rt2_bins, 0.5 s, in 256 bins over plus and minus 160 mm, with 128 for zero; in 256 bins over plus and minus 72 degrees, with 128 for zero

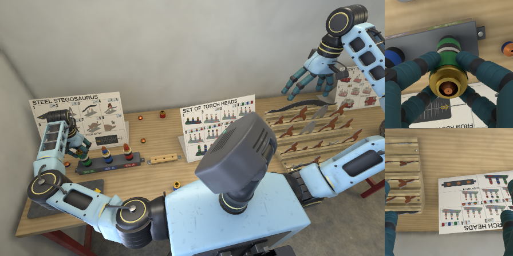R 328 -341 532, 0 0 -100, 0 100 0, 112, tips 19 -66 131, 19 66 131, -19 66 131, -19 -66 131. L 519 512 139, 0 0 -100, 21 98 0, 13, tips 20 14 130, 19 -15 131, -19 -15 130, -19 15 130. Base. Camera -114 160 922, 65 -18 -74, -21 -98 5

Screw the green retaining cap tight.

0 128 128 128 128 128 128 0 128 128 128 128 128 128 128 128 128 128 128 128 127 128 128 128 128 22 254 128 128 128 128 128 128 128 128 128 128 128 128 128 128 128
